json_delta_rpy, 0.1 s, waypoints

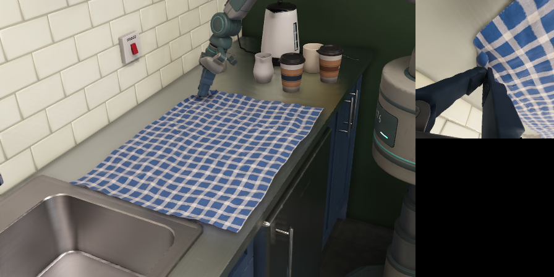R 666 -329 938, 35 -5 -93, -6 99 -8, 1. Camera 649 1140 1564, 1 -88 -48, -100 2 -5

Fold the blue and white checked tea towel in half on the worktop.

{"arm": {"position": {"x": 1.7, "y": -1.7, "z": 0.2}, "rotation": {"roll": 0.3, "pitch": -0.3, "yaw": -0.1}, "grip": 0.00}}
